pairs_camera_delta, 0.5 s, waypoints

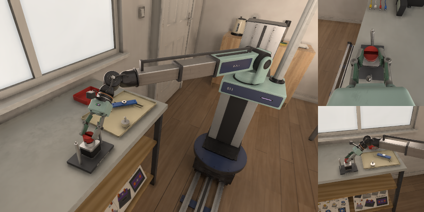R -259 103 695, -29 90 -33, -95 -23 19, 39. Camera 604, 7 -83 -56

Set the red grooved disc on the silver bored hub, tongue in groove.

position x=-1 y=+6 z=+4 grip=-39
